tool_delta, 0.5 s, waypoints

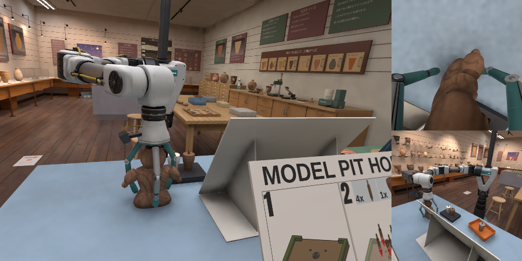R -96 319 529, 0 100 0, -31 0 95, 87, tips 0 -50 199, 43 25 200, -43 25 199. Base. Camera 349, 2 26 97, 100 -6 0

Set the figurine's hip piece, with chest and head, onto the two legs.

R500500504500500501493t500506500i496497500m505498500 B500501500
